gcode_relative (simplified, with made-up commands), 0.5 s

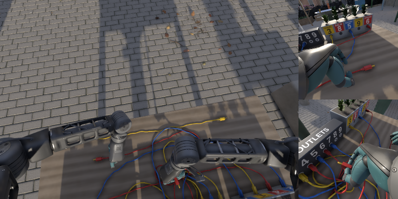R 130 -112 90, -30 -36 -88, -22 93 -30, 3, tips 19 34 106, 18 59 108, 6 45 63, -10 44 56. L 281 166 45, -1 40 -92, 100 0 -1, 15, tips 17 -26 106, 17 -68 108, 7 -44 74, -10 -40 66. Base. Camera 217 -11 793, 39 -8 -92, -19 -98 0

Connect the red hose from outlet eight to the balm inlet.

T1 G91 G1 X-25.7 Y52.9 Z-21.1 A-1.5 B-0.7 C-7.7 S0.0
T2 G91 G1 X0.0 Y0.0 Z0.0 A0.0 B0.0 C0.0 S15.1
